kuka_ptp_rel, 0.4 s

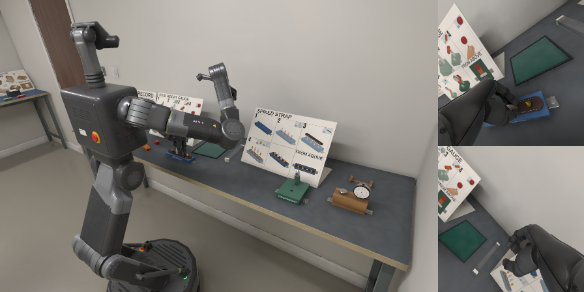R joints 56 47 -28 112 59 -97 26, 478 -253 302, 0 1 -100, 97 25 0, 24, tips 15 27 124, 24 66 125, 7 66 125, -10 40 66, -21 39 59. L joints 62 11 -99 110 26 -104 114, 355 -20 42, 0 0 -100, -96 -27 0, 6, tips 15 -36 124, 24 -55 126, 6 -58 125, -10 -40 61, -21 -39 55. Torso joints 388. Base. Camera -498 -951 699, 70 55 -45, 58 -81 -7

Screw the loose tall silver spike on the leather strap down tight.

R: PTP_REL {A1 -0.34, A2 0.13, A3 0.04, A4 -0.07, A5 -0.06, A6 0.34, A7 -0.16}
L: PTP_REL {A1 9.93, A2 11.72, A3 -9.25, A4 5.15, A5 0.37, A6 37.20, A7 -31.82}
L: GRIP(0.0)
L: SET_ring({ring_x 0.1, ring_y -1.1, ring_z -3.0})
L: SET_little({little_x -0.4, little_y -1.1, little_z -2.3})
SET_torso({t1 1.6})
